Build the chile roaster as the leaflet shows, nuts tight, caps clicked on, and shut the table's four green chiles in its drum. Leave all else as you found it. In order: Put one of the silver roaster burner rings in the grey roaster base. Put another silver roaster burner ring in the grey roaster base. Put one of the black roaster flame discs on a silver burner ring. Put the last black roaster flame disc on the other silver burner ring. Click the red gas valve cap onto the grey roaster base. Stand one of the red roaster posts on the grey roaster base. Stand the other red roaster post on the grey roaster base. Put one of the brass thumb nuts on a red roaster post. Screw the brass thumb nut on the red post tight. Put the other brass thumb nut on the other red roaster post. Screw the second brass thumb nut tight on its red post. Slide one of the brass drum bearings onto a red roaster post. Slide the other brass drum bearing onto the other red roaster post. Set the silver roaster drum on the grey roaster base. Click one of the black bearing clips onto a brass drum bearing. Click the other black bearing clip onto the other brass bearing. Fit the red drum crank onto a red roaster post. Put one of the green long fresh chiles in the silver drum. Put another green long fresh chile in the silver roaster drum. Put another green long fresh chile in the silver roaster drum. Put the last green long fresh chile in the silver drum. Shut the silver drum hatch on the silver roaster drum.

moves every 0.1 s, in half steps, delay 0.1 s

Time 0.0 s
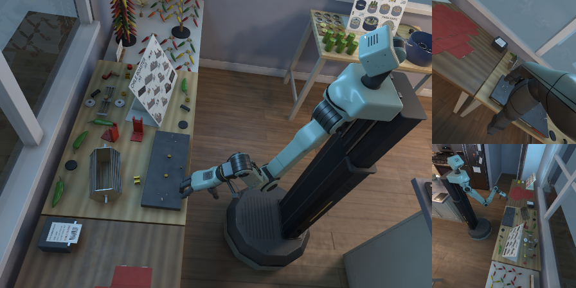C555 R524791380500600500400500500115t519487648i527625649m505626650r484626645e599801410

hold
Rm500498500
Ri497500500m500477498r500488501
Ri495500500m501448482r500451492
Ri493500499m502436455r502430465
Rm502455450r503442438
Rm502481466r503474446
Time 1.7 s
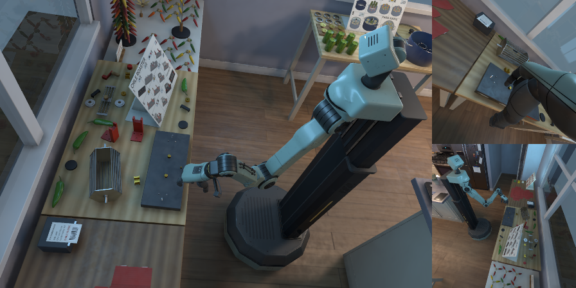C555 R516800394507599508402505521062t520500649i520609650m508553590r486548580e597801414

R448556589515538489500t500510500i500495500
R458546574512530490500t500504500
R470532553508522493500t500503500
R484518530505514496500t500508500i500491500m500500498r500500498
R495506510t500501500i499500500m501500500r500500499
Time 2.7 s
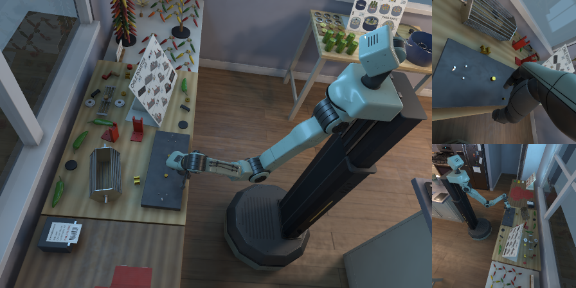C555 R502816420524596516418512557043t520513649i519598650m508553590r486548580e588797419

R500466500e502464499
R500454500e499454498
R500446500e495454497
R500448500e498456499
R500458500e500458500
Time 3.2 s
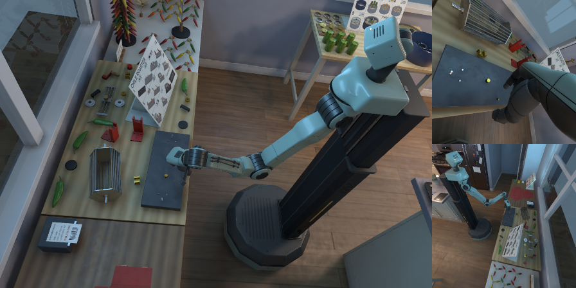C555 R502805420524596516418512556043t520513649i520598650m508553590r486548580e587788419

R500462500e502460499
R500460500e500460500
R500464500e502462499
R500480500e506470500
hold
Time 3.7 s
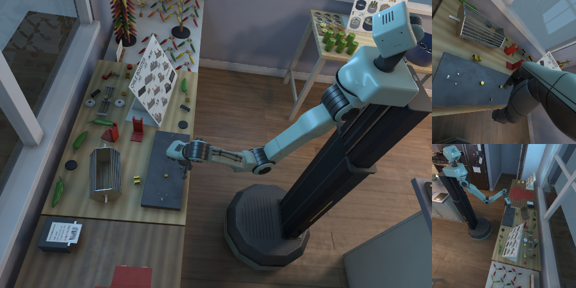C555 R502794419524596516418512556043t520513649i520598650m508553590r486548580e587777419

hold
hold
hold
hold
B500500496
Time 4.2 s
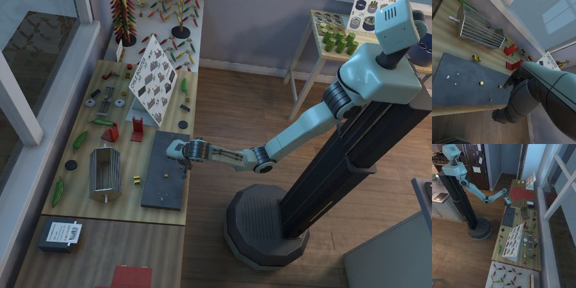C555 R502794419524596516418512556043t520513649i520598650m508553590r486548580e588775419

B500500486
B500500471
R499500504 B500500459
B500500450
R500498504 B500500447
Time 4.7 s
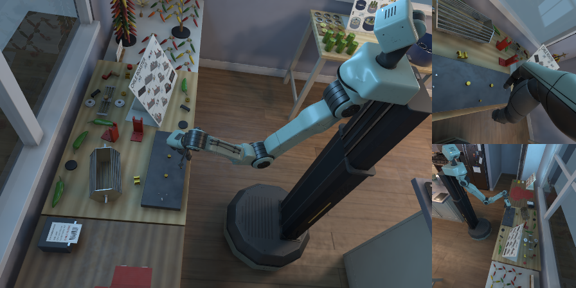C555 R501794435526596513424511564043t520513649i520598650m508553590r486548580e587775425

R501498502 B500500450
B500500457
B500500468
R501500497 B500500482
R500500496 B502500495
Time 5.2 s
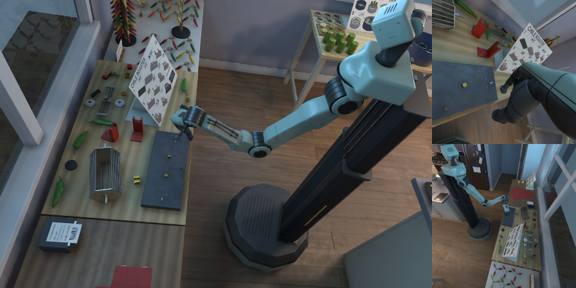C555 R504794461528596509435512575043t520513649i520598650m508553590r486548580e586775438

B507500500
B514500501
B522500501
B529500501
B536500501
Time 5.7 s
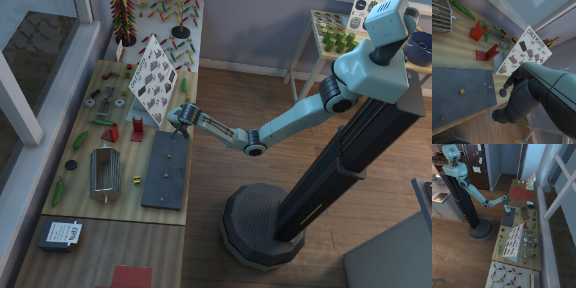C555 R497793463527596509436511576043t520513649i520598650m508553590r486548580e580775440

B542500500
B548500500
B552500500
B556500500
B559500500
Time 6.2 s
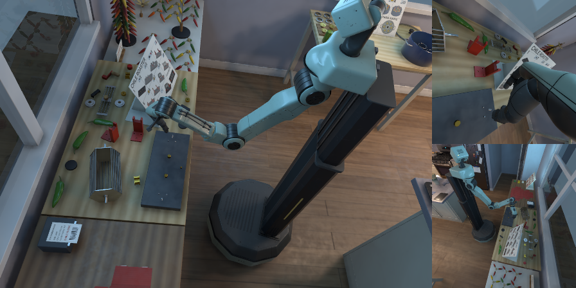C555 R472793469527596509435512576043t520513649i520598650m508553590r486548580e557775446

B562500500
B563500500
B563500501
B561500501
B560500500
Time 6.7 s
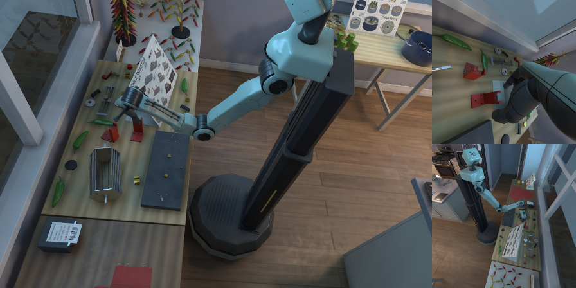C555 R439794478528596509435512575043t520513649i520598650m508553590r486548580e525775455

B558500500
B555500500
B550500500
B544500500
B538500500
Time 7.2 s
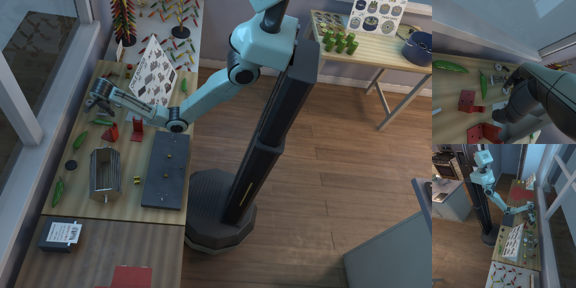C555 R409794486528596509435512575043t520513649i520598650m508553590r486548580e495775463

B532500500
B526500500
B519500500
B511500500
hold
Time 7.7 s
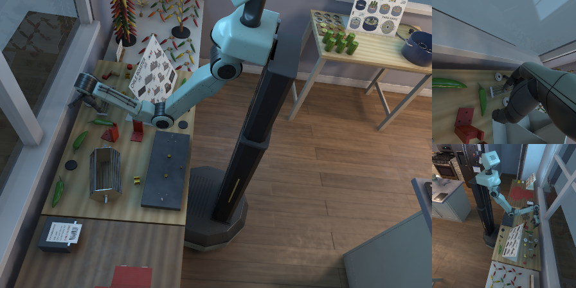C555 R395794490528596509435512575043t520513649i520598650m508553590r486548580e479775467

hold
hold
hold
hold
R504512518503504498500
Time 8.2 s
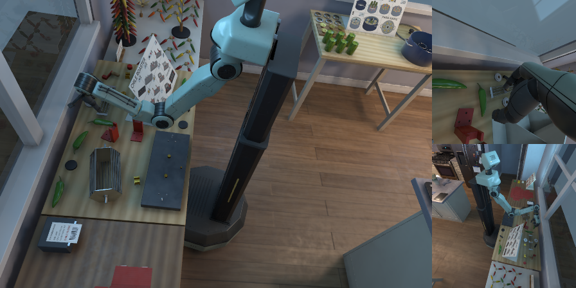C555 R395794490528596509435512575043t520513649i520598650m508553590r486548580e478775467

R513526537507510496500
R520542558510518494500
R523552575513522490500
R528560586516524488500
R532566593517524485500
